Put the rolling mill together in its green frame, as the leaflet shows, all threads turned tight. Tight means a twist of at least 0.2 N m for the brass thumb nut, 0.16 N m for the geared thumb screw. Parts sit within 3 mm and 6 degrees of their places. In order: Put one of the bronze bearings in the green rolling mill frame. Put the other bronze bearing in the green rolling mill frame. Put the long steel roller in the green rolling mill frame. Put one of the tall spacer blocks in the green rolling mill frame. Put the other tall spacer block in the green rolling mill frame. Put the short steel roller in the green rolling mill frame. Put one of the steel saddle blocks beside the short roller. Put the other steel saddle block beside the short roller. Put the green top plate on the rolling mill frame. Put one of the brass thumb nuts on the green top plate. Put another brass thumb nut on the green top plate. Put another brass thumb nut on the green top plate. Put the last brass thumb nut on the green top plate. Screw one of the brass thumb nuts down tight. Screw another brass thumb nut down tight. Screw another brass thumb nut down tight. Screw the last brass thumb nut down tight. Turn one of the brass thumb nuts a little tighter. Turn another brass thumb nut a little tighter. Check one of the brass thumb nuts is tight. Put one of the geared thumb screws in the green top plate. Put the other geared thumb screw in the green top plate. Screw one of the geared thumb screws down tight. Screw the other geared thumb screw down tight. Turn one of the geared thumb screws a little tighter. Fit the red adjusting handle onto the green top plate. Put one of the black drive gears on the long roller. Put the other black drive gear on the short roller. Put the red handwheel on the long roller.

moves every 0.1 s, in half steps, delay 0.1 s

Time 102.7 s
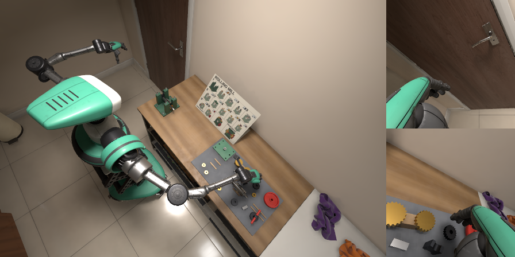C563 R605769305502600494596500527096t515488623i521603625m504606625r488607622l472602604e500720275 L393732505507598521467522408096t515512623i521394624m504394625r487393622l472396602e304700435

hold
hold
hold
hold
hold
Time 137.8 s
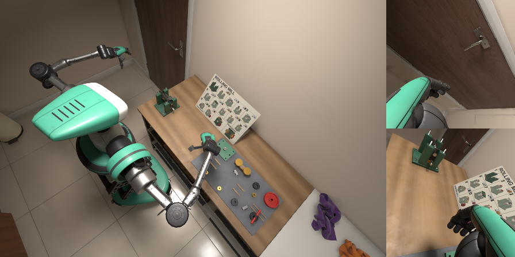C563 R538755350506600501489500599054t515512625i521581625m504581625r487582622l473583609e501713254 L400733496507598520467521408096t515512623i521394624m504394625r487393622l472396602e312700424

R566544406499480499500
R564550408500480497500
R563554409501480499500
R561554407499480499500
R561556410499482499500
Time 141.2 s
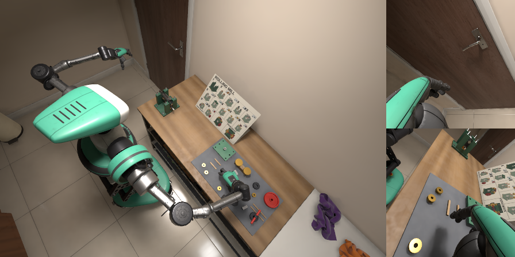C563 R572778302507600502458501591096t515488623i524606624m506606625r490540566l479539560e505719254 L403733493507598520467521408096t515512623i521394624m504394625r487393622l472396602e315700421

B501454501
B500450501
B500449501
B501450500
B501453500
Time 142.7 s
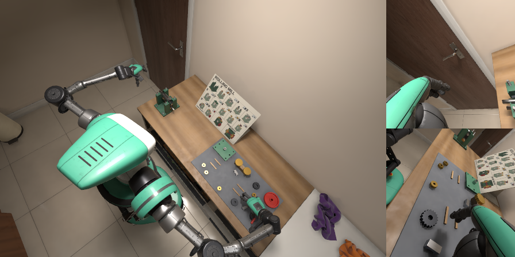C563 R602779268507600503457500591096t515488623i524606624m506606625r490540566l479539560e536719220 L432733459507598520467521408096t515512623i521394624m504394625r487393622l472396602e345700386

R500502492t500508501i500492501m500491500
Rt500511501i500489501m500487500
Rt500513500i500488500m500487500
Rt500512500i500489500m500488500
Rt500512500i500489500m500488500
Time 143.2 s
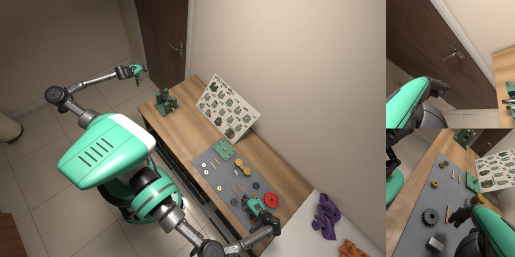C563 R602779267507600503457500590075t515502624i524592626m506592625r490540566l479539560e536719219 L432733459507598520467521408096t515512623i521394624m504394625r487393622l472396602e345700386

Rt500514500i500489500m500488500
Rt500513500i500489500m500488500
Rt500511500i500488500m500488500
Rt500509500i500489500m500493500
Rt500502500i500494500m500495500
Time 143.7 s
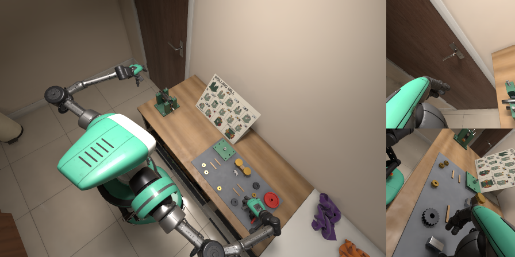C563 R602779267507600503457500591038t515520624i524573626m506572625r490540566l479539560e536719219 L432733458507598520467521408096t515512623i521394624m504394625r487393622l472396602e345700386

Rt500502500i500497500m500497500
Ri500498500m500499500
Rt500509498i499494499m500496499r500500498l500501498
Rt500501500i500499500m500499500r500500501l501500500
Rt499500500i500502500r500500501
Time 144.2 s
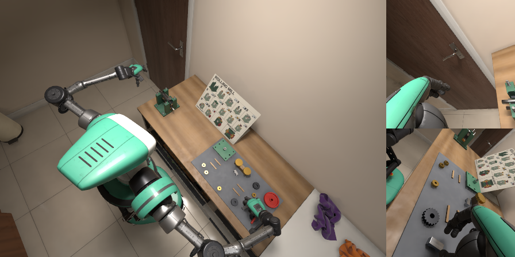C563 R602779267507600503457500591025t515527624i523566625m506568625r490540565l478539559e536719219 L432733458507598520467521408096t515512623i521394624m504394625r487393622l472396602e345700386

Rt500498501l500500501
hold
hold
R499510501
R497526503
R498538504
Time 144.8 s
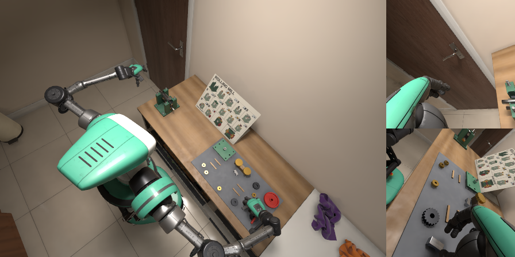C563 R602780267507600503457500591028t515525624i523569626m506568625r490540566l478539560e536719219 L432733458507598520467522408096t515512623i521394624m504394625r487393622l472396602e345700386

R500540503
R500534500
R500526500
R500516500
hold
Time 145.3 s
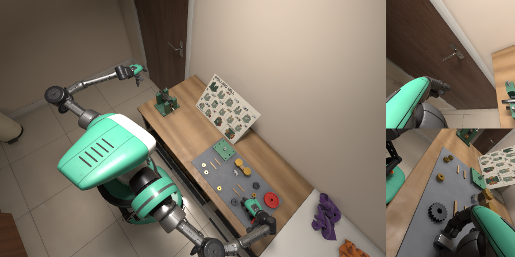C563 R602789268507600503457500591028t515525624i523569626m506568625r490540566l478539560e536723221 L432733458507598520467521408096t515512623i521394624m504394625r487393622l472396602e345700386

hold
Rt500501500i500499500
Rt500506500i500494500m500495500
hold
Rt500505500i500494500m500495500
Rt500504500i500494500m500495500
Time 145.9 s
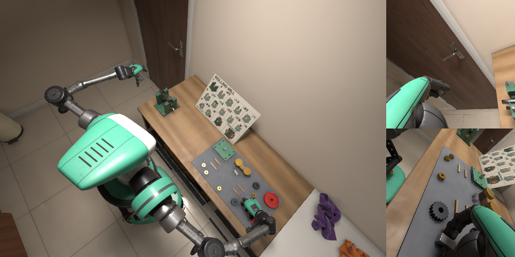C563 R602790268507600503457500590018t515530625i523563626m506564625r490540566l478539560e536723221 L432733458507598520467521408096t515512623i521394624m504394625r487393622l472396602e345700386

Rt500504500i500494500m500495500
Rt500505500i500494500m500495500
Rt500502499i500498499m500499499
Rt500507497i499496498m500498498r500500499l500500499
Rt501511496i499495498m500496498r500500497l501500497
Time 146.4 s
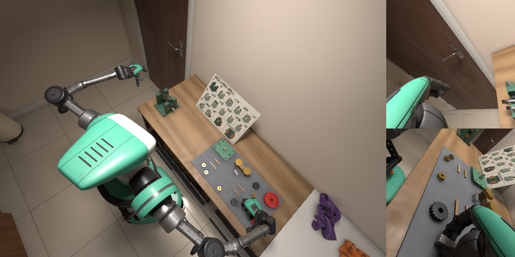C563 R602790268507600503457500590012t515532625i524559626m506560625r490540566l478539560e536723221 L432733458507598520467521408096t515512623i521394624m504394625r487393622l472396602e345700386

Rt501513496i499494498
Rt501511497m499495498r500500497l501501497
Rr500500497l501500498
Rl500500498
Rr500500497l500500498
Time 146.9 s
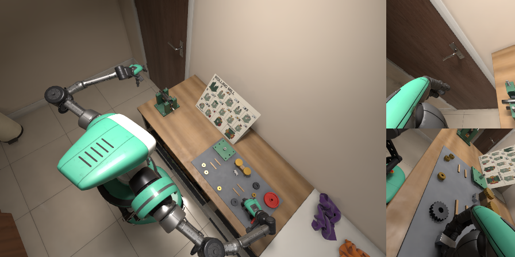C563 R602790268507600503457500590011t515534624i524559626m506560625r490540562l479540556e536723221 L432733458507598520467521408096t515512623i521394624m504394625r487393622l472396602e345700386

hold
R499484501t502511497r500500497l500501498
R497462503
R485450522499500499500
R463456554497498500500r499501498l500501498
R446464580496494498500
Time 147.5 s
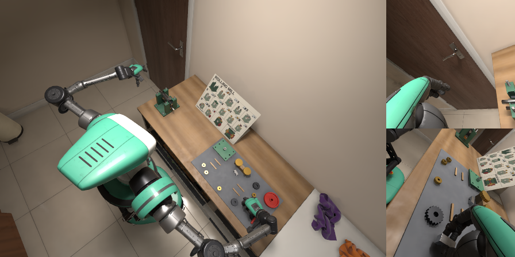C563 R601784269507600503457501591011t515534624i524559626m506560625r491540558l479541553e535720219 L432733458507598520467522408096t515512623i521394624m504394625r487393622l472396602e345700386

R437468594496494498500
R433470601496494498500r500502499
R433470601497494500500
R433470601497494500500
R433470601494496500500
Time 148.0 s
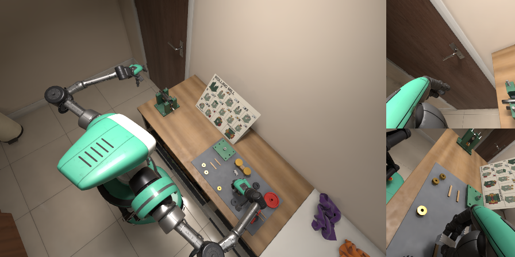C563 R584776294509600498453506588011t515534624i524559626m506560625r490542556l478542551e535717219 L432733458507598520467521408096t515512623i521394624m504394625r487393622l472396602e345700386

R433472601494496500500
R433472601497494500500e527538549
R433472601497494500500e529536560
R433472601496494498500
R430472601496494498500
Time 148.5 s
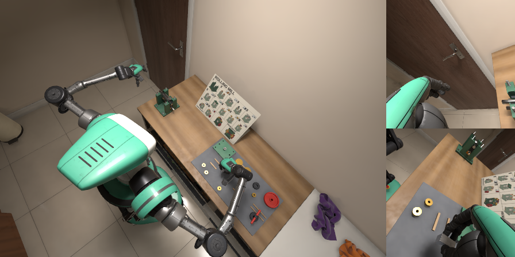C563 R567768321509599494449510585011t515534624i524559626m506560625r490543556l478542551e541727230 L432733458507598520467522408096t515512623i521394624m504394625r487393622l472396602e345700386

R430470601496494498500
R431470599496494498500
R433472601496494498500
R433472601496494498500
R431470599497494497500
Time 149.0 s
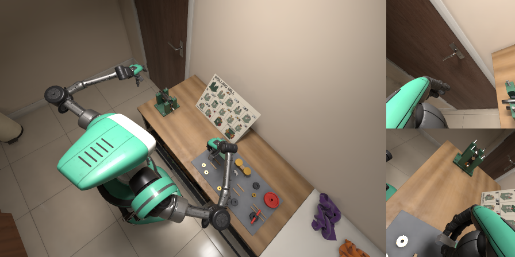C563 R548761347511599490444514582011t515534624i524559626m506560625r490543556l478542551e548735256 L432733458507598520467522408096t515512623i521394624m504394625r487393622l472396602e345700386

R431470599496494496500e500486612
R431472599494494497500
R431472599496494498500
R431472599497496497500
R433470598497496497500
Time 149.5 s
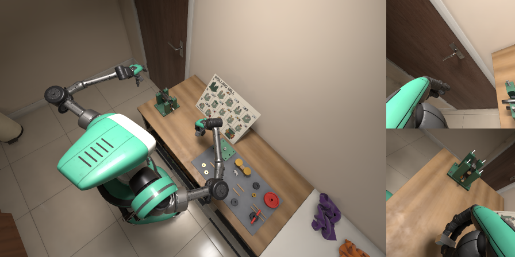C563 R530753374514598486440520578011t515534624i524559626m506560625r490543556l478542551e547732287 L432733458507598520467521408096t515512623i521394624m504394625r487393622l472396602e345700386

R434472597497494497500
R440476588499494499500
R451480573499496499500
R469486546
R488492519t501511497i498493498
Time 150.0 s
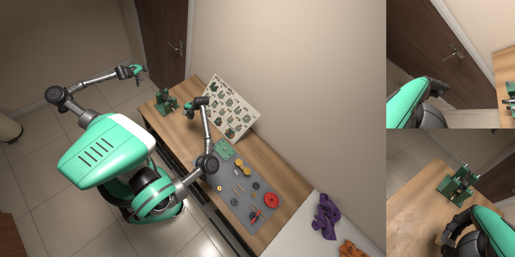C563 R514747398517597482438524574011t515534624i524559626m506560625r490543556l478542551e534723314 L432733459507598520467521408096t515512623i521394624m504394625r487393622l472396602e345700386

hold
hold
hold
hold
B500501500
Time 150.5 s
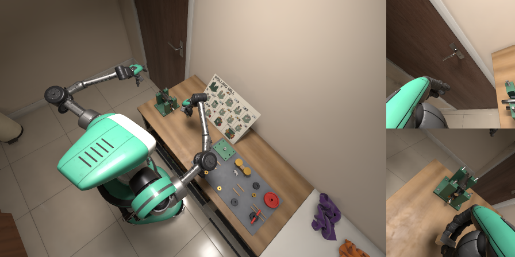C563 R512746401517597483438524574011t515534624i523559626m506560625r490543556l478542551e533722316 L432733458507598520467521408096t515512623i521394624m504394625r487393622l472396602e345700386

B500506500
B500514500
R497500503 B500524500
B499533499
B499540499
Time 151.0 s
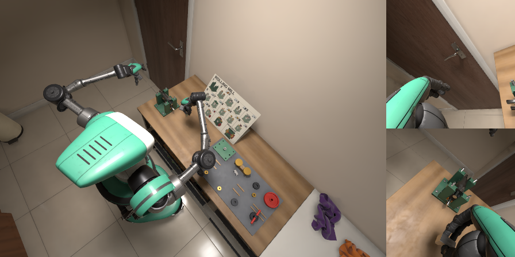C563 R510746404517597484437523574011t515534624i523559626m506560625r490543556l478542551e529722320 L430732462507598521467522408096t515512623i521394624m504394625r487393622l472396602e341700391

B499545499
B500548500
B500549499
B500548499
B499545499
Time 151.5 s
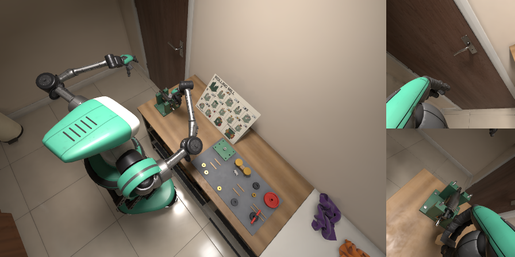C563 R493746423517597483438524575011t515534624i523559626m506560625r490543556l478542551e513722338 L413733481507598520467522408096t515512623i521394624m504394625r487393622l472396602e326700409

B499540500
B499533500
B500524500
B500514499
hold
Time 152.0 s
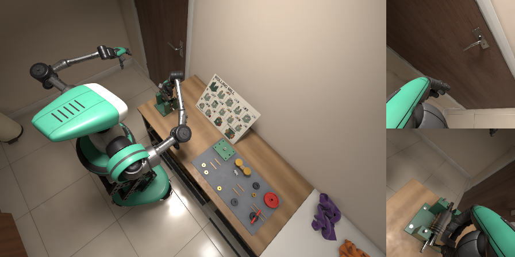C563 R480746438517597483438524575011t515534624i523559626m506560625r490543556l478542551e500722352 L400733496507598520467521408096t515512623i521394624m504394625r487393622l472396602e313700424

hold
hold
hold
hold
hold
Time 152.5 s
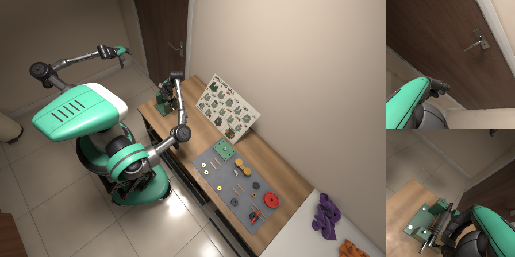C563 R480746438517597483438524575011t515534624i523559626m506560625r490543556l478542551e500722353 L400733496507598520466522408096t515512623i521394624m504394625r487393622l472396602e312700425

hold
hold
hold
hold
R497526503
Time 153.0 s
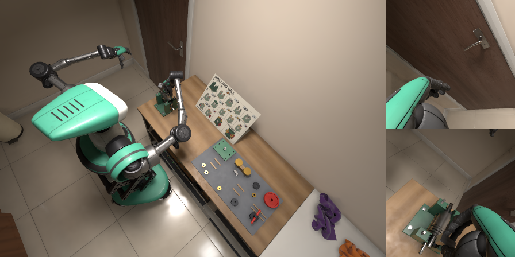C563 R480746438517597483438524575011t515534624i523559626m506560625r490543556l478542551e500722353 L400733496507598520466521408096t515512623i521394624m504394625r487393622l472396602e312700425

R496552504
R499558501
R500548500500498500500
R500528500
hold
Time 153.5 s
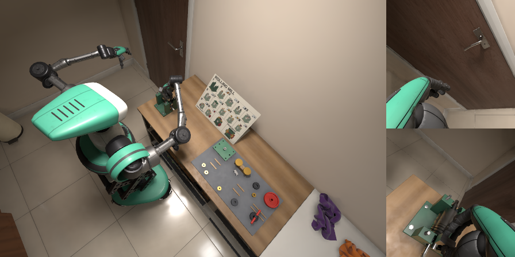C563 R480757438517597483438524574011t515534624i523559626m506560625r490543556l478542551e499728352 L400733496507598520466521408096t515512623i521394624m504394625r487393622l472396602e312700425

R497500500
R499500499
hold
R501504499498502504500
R501508499498504507500
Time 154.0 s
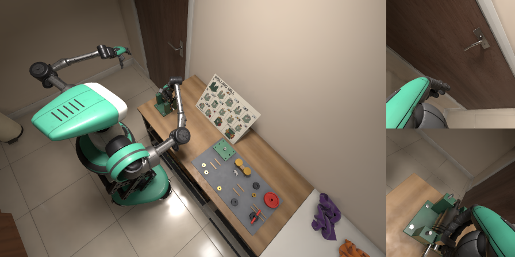C563 R479758438517597483437524574011t515534624i523559626m506560625r490543556l478542551e499728351 L400733496507598520467521408096t515512623i521394624m504394625r487393622l472396602e312700425

R500508500498502507500
R500504500
R500504500
R500506500
R504506502
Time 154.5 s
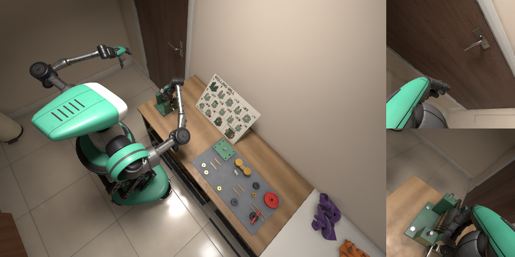C563 R479760438513597482437522575011t515534624i523559626m506560625r490543556l478542551e499730351 L400733496507598520467521408096t515512623i521394624m504394625r487393622l472396602e312700425

hold
R503500503
R500502503
R497502503
R496502501503500500500
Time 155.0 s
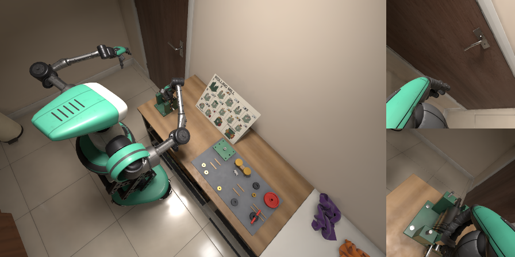C563 R480761439513597482437522575011t515534624i523559626m506560625r490543556l478542551e499730352 L400733496507598520467521408096t515512623i521394624m504394625r487393622l472396602e312700425

R499502499507500502500
R502506496514500506500t500511497m500497499
R505506490528500515500
R506506486536498518500
R503504489526500514500
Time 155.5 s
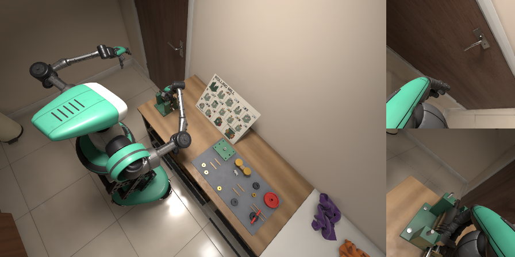C563 R480762438508599493437511577011t515533625i523558626m506559625r490543556l478542551e501735346 L400733496507598520466521408096t515512623i521394624m504394625r487393622l472396602e312700425

hold
hold
R500500500
Rt501508498i500495498m500497499
Rt500503499i500498499m500499499
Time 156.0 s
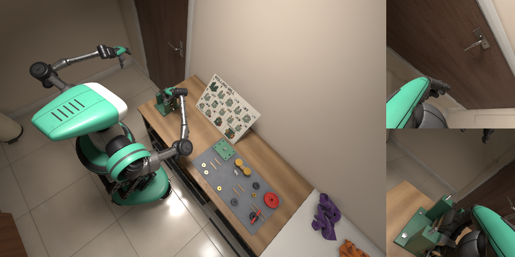C563 R480763438502600504436498577011t514533624i523558626m506560625r490543556l478542551e503740340 L400733496507598520467521408096t515512623i521394624m504394625r487393622l472396602e312700425

Rt500499500i500501500m500501500
Rt500499500i499501500m500501500
Rt500498500i499502500m500502500
Rt500498500i500503500m500503500
Rt500495500i500508500m500506500r500499501l500499501
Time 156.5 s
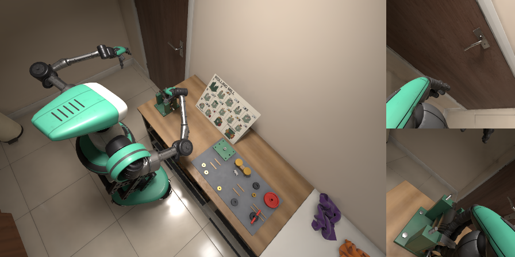C563 R480763438502600504436498577015t514531625i523560626m506561625r490543556l478542551e503740340 L400733496507598520467521408096t515512623i521394624m504394625r487393622l472396602e312700425

Rt501494500i501508500m500506500r500497503l501498503
Rr500498506l500498505
Rt501498500l500499503
Rr500500503l500500502
Rr500500502l501500502
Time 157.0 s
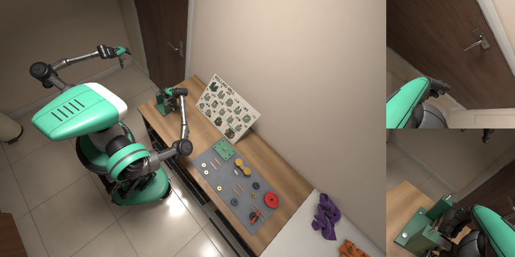C563 R480763438502600504436498577028t515525625i523569626m506568625r490540560l478539555e503740340 L400733496507598520467521408096t515512623i521394624m504394625r487393622l472396602e312700425

R500496500r500500502
R500474500r500500502l500500502
R504454496500502500500r500500502l500500502
R522454477501518499500r500500502
R544470453504534499500r500500502e535498438
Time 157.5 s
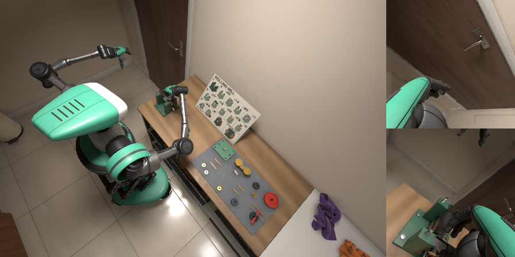C563 R481757437502600505438498578029t515525625i523569626m506568625r490540565l478539558e504738340 L400733496507598520467521408096t515512623i521394624m504394625r487393622l472396602e312700425

R565486432506540497500l500500501
R578496417506538497500
R585500410504536499500
R585500410503534497500
R584500411503534497500
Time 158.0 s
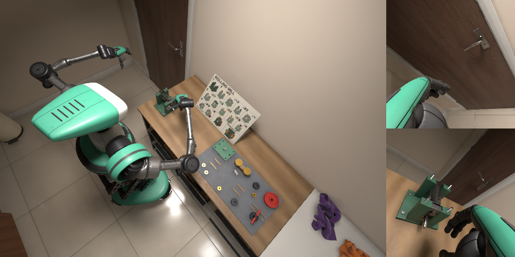C563 R500754417506599509468494595029t515525625i523569626m506568625r490540566l478539560e512740317 L400733496507598520466521408096t515512623i521394624m504394625r487393622l472396602e312700425

R582500412503534497500
R584500411503536497500
R585500410503536497500
R585500413503534497500e489470401
R585500413503534497500
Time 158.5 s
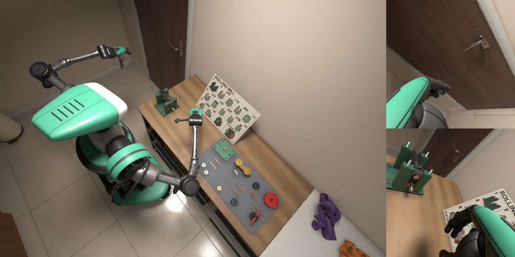C563 R523754393512599510500490600029t515525625i523569626m506568625r490540566l478539560e513738289 L400733496507598520466521408096t515512623i521394624m504394625r487393622l472396602e312700425

R584500411503536497500
R582500412503536497500
R582500412502534496500
R585500413500534494500
R585500413500536494500
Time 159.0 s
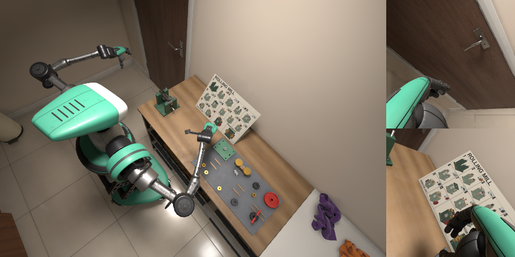C563 R545754370518598508531487594029t515525625i523569626m506568625r490540566l478539560e507726265 L400733496507598520467521408096t515512623i521394624m504394625r487393622l472396602e312700425

R585500413500536494500
R584500411500536494500
R584500414500536494500
R584500414500536494500
R584500414500534494500
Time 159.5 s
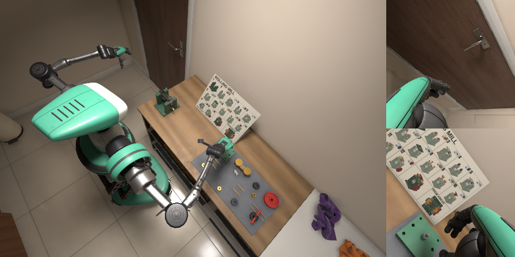C563 R568754346524597502560484579029t515525625i523569626m506568625r490540566l478539560e500712253 L400733496507598520467522408096t515512623i521394624m504394625r487393622l472396602e312700425

R585500413500534494500
R584508414500536494500
R575534422500536494500
R560564436500532494500
R538588462499524496500
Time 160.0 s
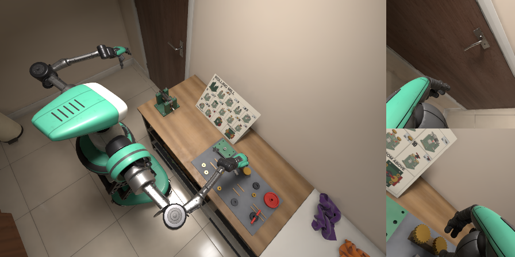C563 R590758324527596495581480556029t515525625i523569626m506568625r490540566l478539560e498709252 L400733496507598520467522408096t515512623i521394624m504394625r487393622l472396602e312700425

R516598485499518499500
R501586499499512499500
R499564501500506497500
R499534501
R499512501499502499500
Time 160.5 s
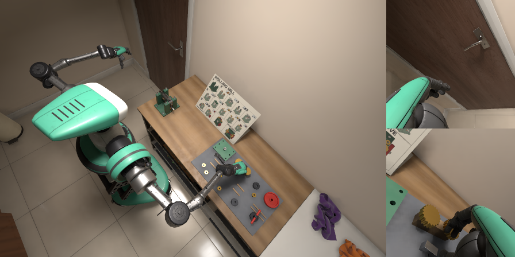C563 R593778320528596491586479546029t515525625i523569626m506568625r490540566l478539560e500717254 L400733496507598520466521408096t515512623i521394624m504394625r487393622l472396602e312700425

hold
R499498501500500500500
hold
hold
R500518500t500501500i500499500
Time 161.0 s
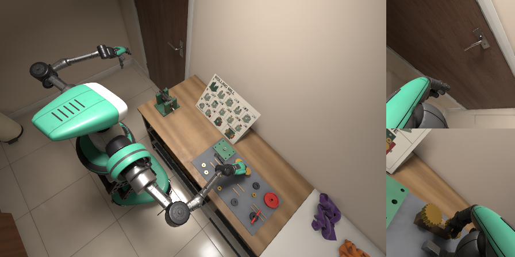C563 R593779320528595491587479545029t515525625i523569626m506568625r490540566l478539560e500718254 L400733496507598520467521408096t515512623i521394624m504394625r487393622l472396602e312700425

R499536499t500506499i500497499m500498499r500500499l501500499
R499544499t500502500i500498500m500499500r499500500l501500500
R501540499r499500500
R500532500r500500501
R500524500t500499500
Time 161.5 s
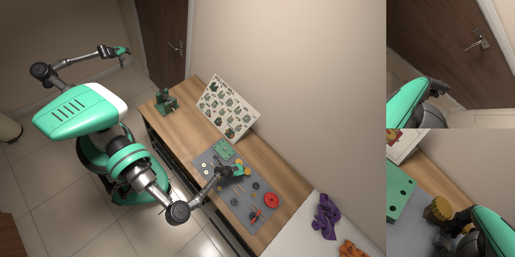C563 R593788320528596491587479545024t515528624i523567626m506567625r489540566l479539559e501722256 L400733496507598520466521408096t515512623i521394624m504394625r487393622l472396602e312700425

R500512500
hold
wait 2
Rt500504500i500494500m500496500
hold
Ri500494500m500495500
